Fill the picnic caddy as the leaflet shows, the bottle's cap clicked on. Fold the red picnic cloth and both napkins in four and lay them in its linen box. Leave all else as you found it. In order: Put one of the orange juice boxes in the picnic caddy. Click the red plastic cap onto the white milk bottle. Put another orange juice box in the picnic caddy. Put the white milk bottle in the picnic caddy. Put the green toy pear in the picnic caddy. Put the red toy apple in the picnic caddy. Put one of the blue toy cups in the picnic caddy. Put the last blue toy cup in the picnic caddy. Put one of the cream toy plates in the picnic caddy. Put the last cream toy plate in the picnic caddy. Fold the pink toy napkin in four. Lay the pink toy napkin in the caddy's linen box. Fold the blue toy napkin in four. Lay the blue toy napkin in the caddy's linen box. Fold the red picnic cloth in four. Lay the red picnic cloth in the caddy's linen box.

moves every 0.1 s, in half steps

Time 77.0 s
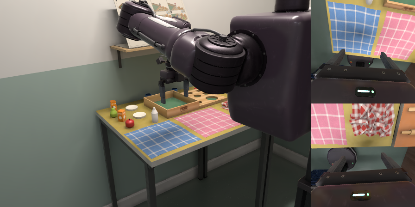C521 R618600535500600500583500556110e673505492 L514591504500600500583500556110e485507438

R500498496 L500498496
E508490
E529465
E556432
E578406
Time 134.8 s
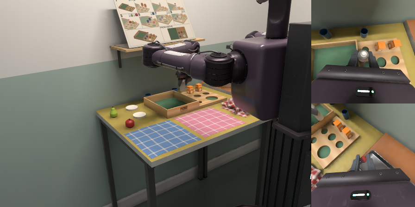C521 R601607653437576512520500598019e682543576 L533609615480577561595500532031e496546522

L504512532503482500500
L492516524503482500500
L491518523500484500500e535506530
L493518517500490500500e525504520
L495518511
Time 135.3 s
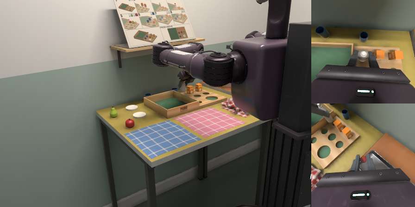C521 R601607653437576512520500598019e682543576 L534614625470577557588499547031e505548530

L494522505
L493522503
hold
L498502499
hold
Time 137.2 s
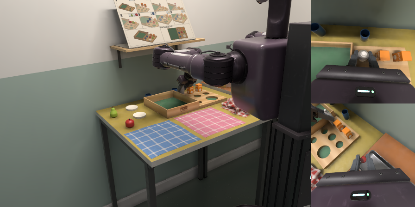C521 R601607653437576512520500598019e682543576 L532620626470577557588499547031e505551531

L500508497
L500508497
L500508497
hold
hold
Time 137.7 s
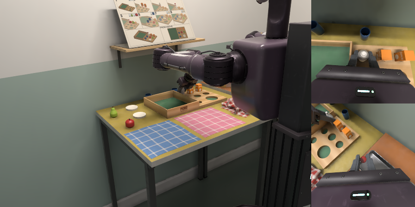C521 R601607653437576512520500598019e682543576 L532623626470577557588499547031e505552531

hold
L498498496500500500510
L498498496500500500509
hold
hold
hold
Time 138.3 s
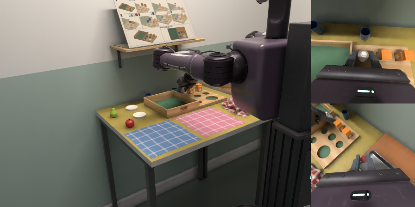C521 R601607653437576512520500598019e682543576 L532623626470577557588499547040e505552531

hold
L503490492
L508476481
L515458469
L522442456e495472494
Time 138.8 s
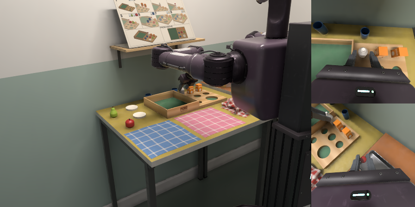C521 R601607653437576512519500598019e682543576 L535616621471577557589499547040e504550530

L511446451500506500506
L487468453500516500500
L466486458500524500514
L460490459500528500500
L465490460500528500520
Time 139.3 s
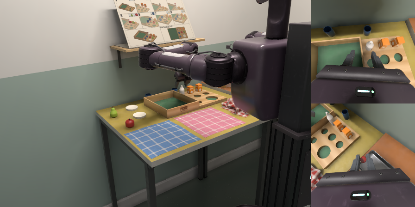C521 R601607653437576512519500598019e682543576 L530609611480576561595499531050e491547516

L466488461500526500500
L457486457500528500500
L440484450500530500500e454500400
L426482445500530500500
L423482442498530499500
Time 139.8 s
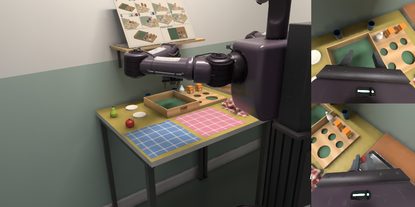C521 R601607653437576512519500598019e682543576 L514605596499576564600500501060e478548490

L426482442498532499503
L428484443500532500500
L425484443500530500504
L426482445500530500500
L428482443500530500500
